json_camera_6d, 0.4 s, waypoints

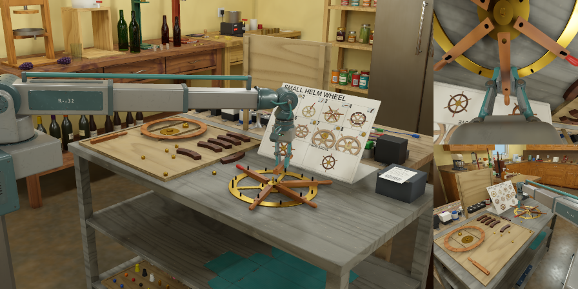R 229 62 1754, 0 94 34, -90 -15 40, 17. Camera 703, 0 -94 -33
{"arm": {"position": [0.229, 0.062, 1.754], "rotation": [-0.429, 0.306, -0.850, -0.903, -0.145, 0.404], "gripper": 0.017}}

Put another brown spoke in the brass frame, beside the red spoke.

{"arm": {"position": [0.229, 0.079, 1.760], "rotation": [-0.429, 0.306, -0.850, -0.903, -0.145, 0.404], "gripper": 0.008}}
